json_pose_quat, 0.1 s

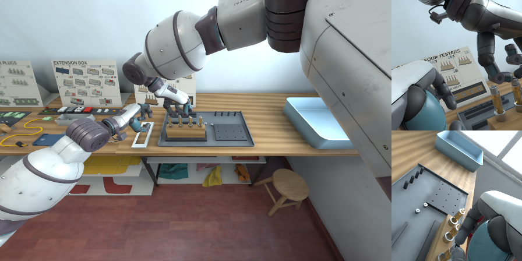R 715 75 154, 0 -1 -100, -7 -100 1, 0, tips 24 43 133, 27 71 136, 9 56 79. L 703 217 134, 45 -39 -80, -85 7 -51, 10, tips 24 -36 133, 26 -80 135, 9 -54 93. Base. Head 0 45. Camera 232 0 544, 71 0 -71, 0 -100 0
{"right": {"position": [0.715, 0.075, 0.154], "rotation": [0.005, 0.999, -0.036, 0.001], "gripper": 0.000, "thumb": [0.024, 0.043, 0.133], "index": [0.027, 0.071, 0.136], "middle": [0.009, 0.056, 0.079]}, "left": {"position": [0.703, 0.217, 0.134], "rotation": [0.050, -0.607, 0.730, -0.311], "gripper": 0.010, "thumb": [0.024, -0.036, 0.133], "index": [0.026, -0.080, 0.135], "middle": [0.009, -0.054, 0.093]}, "base": [0.000, 0.000, 0.000], "head": [0.000, 0.786]}

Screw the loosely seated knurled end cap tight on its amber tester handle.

{"right": {"rotation": [0.005, 1.000, -0.019, 0.001], "gripper": 0.001, "thumb": [0.024, 0.042, 0.133], "index": [0.027, 0.072, 0.136], "middle": [0.009, 0.054, 0.079]}, "left": {"gripper": 0.011}}
